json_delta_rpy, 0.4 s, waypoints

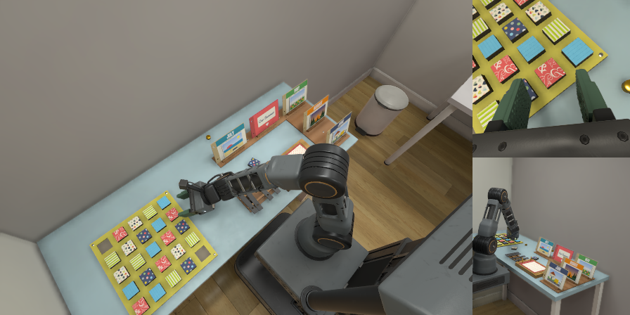R 454 292 75, 45 68 -58, 84 -54 1, 56. Base. Camera 143 387 920, 34 -37 -86, -68 -73 5

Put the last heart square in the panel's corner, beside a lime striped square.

{"arm": {"position": {"x": -31.4, "y": -83.3, "z": -20.0}, "rotation": {"roll": 0.0, "pitch": 0.4, "yaw": -11.8}}}
